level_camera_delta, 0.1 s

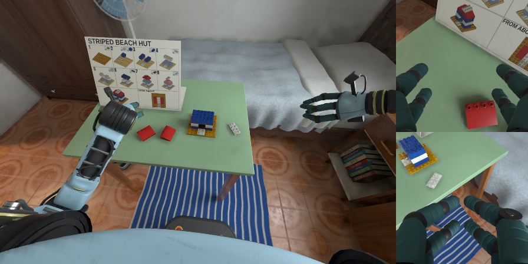R 369 357 349, -53 67 52, 70 0 71, 4, tips 19 -10 131, 19 10 131, -19 11 131, -19 -11 131. L -283 420 380, -40 66 64, 85 0 53, 84, tips 19 50 131, 19 -50 131, -19 -50 131, -19 50 131. Base. Camera 1261, 0 81 58, 100 0 0

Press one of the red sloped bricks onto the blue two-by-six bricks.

R500500500500500500501t500500500i500500500m500500500r500499500 L537536499501489501501t500500500i500500500m500500500r500500500 B500500500
